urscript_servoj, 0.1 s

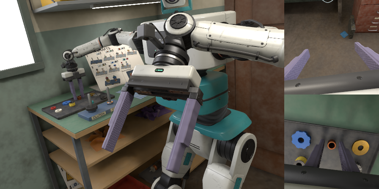R joints 67 102 -83 69 -80 77 -130, 241 -727 22, 0 0 -100, -99 -11 0, 40. L joints 83 67 -68 131 -127 93 -106, 511 319 210, 69 20 -69, 29 -96 0, 128. Torso joints 320. Base. Camera 687 615 429, -53 -78 -31, -79 59 -14
servoj([1.1743, 1.7808, -1.4546, 1.2063, -1.3943, 1.3507, -2.2712]) # right
rq_move(176) # right
servoj([1.4564, 1.1694, -1.1882, 2.2801, -2.2129, 1.6213, -1.8499]) # left
rq_move(0) # left
set_torso([0.320])
set_base([0.000, 0.000, 0.0000])

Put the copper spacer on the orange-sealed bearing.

servoj([1.1701, 1.7777, -1.4642, 1.2046, -1.3892, 1.3383, -2.2720]) # right
